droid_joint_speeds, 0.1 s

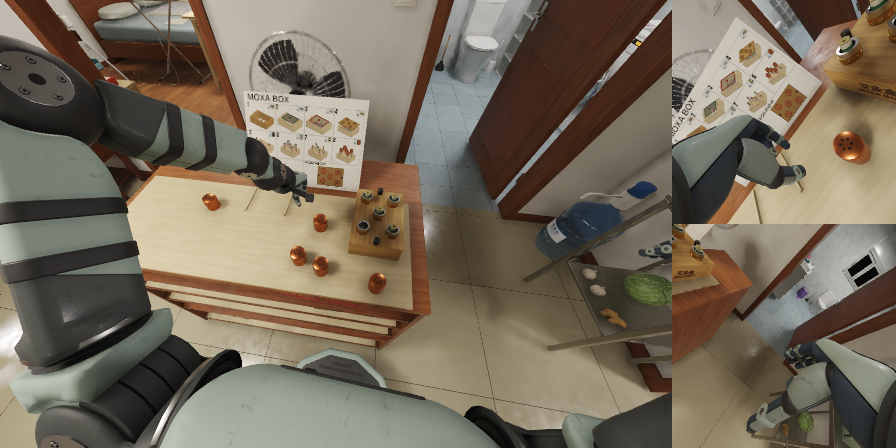R joints 157 1 -82 118 -66 -21 -30, 345 -460 287, 1 0 -100, 100 -4 1, 81, tips 13 -10 103, 18 89 104, 3 90 105, -11 90 102. L joints 140 22 21 113 23 9 -16, 539 194 128, 1 0 -100, -100 7 -1, 16, tips 12 -19 105, 13 -60 105, 5 -37 62, -8 -34 55. Torso joints 712. Base. Head 11 54. Camera 125 13 615, 57 11 -81, 19 -98 0

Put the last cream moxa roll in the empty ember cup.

[0.00, 0.00, 0.00, 0.00, 0.00, 0.00, 0.00, 0.00, 0.000, 0.000, 0.000, 0.000, 0.000, 0.000, 0.000, 0.000, 0.000, 0.000, 0.000, 0.000, 0.30, 0.47, -0.47, 0.32, 0.01, 0.20, -0.12, 0.80, 0.000, 0.000, 0.000, 0.000, 0.000, 0.000, 0.000, 0.000, 0.000, 0.000, 0.000, 0.000, 0.000, 0.000, 0.000, 0.00, 0.00, 0.00]
